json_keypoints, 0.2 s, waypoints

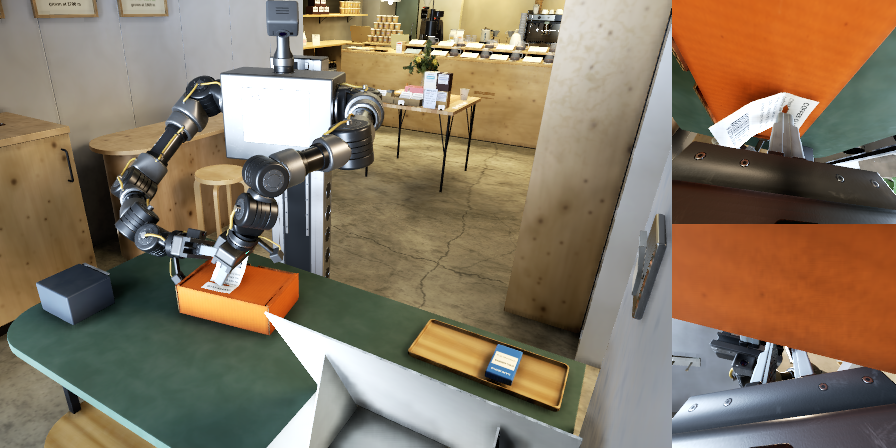R 596 44 129, 10 100 0, -86 8 -50, 20. L 644 46 90, -4 -47 -88, 100 -9 1, 0. Base. Camera 1512 514 672, -89 -20 -42, -23 97 2
{"right": {"points": [585.0, -75.3, 128.4, 613.9, 42.5, 138.7, 579.1, 45.9, 118.6]}, "left": {"points": [649.1, 102.3, 196.2, 654.4, 44.8, 90.5, 634.5, 46.7, 90.3]}, "base": [0.0, 0.0, 0.000]}

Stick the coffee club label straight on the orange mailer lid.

{"right": {"points": [586.1, -74.8, 128.6, 614.9, 42.9, 138.5, 580.2, 46.3, 118.4]}, "left": {"points": [649.3, 101.7, 190.6, 654.1, 44.7, 84.6, 634.2, 46.5, 84.6]}}
